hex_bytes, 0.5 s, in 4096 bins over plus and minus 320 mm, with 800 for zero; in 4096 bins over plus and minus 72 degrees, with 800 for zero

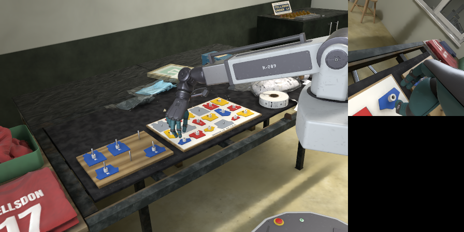R -20 603 1071, 0 100 0, -53 0 -85, 32, tips 15 23 122, 23 69 123, 6 72 123, -8 31 77, -18 32 69. Base. Camera 662, -4 44 90, 100 8 0

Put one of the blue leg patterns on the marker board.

686A4075A8027FD7F1B628008088008008008008008008008008058077FE7FF809800800800
